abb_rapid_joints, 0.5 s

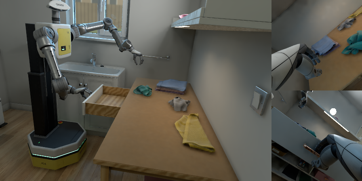R joints 28 20 -118 91 -53 -110 125, 363 -34 710, 72 0 -70, 70 0 72, 28, tips 15 28 135, 25 73 136, 6 73 135, -11 74 132. L joints 98 69 -128 101 23 -23 102, 744 332 1002, 17 0 -98, -98 11 -17, 22, tips 15 -32 134, 25 -69 135, 7 -70 135, -11 -69 132. Torso joints 753. Base. Camera 943 -1537 1363, -10 94 -33, 99 14 8
T_ROB_R: MoveAbsJ [28.3,20.4,-117.8,91.4,-53.3,-109.5,124.9], vmax, fine, tool0;
T_ROB_R: g_MoveTo 28.4;
T_ROB_R: Set_thumb [14.9,28.4,134.7];
T_ROB_R: Set_index [25.1,73.2,135.8];
T_ROB_R: Set_middle [6.3,72.9,135.4];
T_ROB_R: Set_ring [-11.0,73.7,131.7];
T_ROB_L: MoveAbsJ [97.7,69.3,-128.1,100.7,23.4,-23.2,102.4], vmax, fine, tool0;
T_ROB_L: g_MoveTo 21.7;
T_ROB_L: Set_thumb [15.4,-31.6,134.3];
T_ROB_L: Set_index [25.4,-69.0,135.0];
T_ROB_L: Set_middle [6.6,-70.0,134.8];
T_ROB_L: Set_ring [-10.9,-69.5,131.6];
Set_torso [752.6];
Set_base [0.0,0.0,0.0];

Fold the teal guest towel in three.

T_ROB_R: MoveAbsJ [21.3,27.8,-106.1,112.6,-59.9,-105.2,105.0], vmax, fine, tool0;
T_ROB_R: g_MoveTo 37.0;
T_ROB_R: Set_thumb [13.9,24.5,133.7];
T_ROB_R: Set_index [25.1,77.2,135.3];
T_ROB_R: Set_middle [7.1,77.8,134.9];
T_ROB_R: Set_ring [-11.0,77.7,131.7];
T_ROB_L: Set_thumb [15.2,-32.0,134.3];
Set_base [0.0,-0.1,0.0];
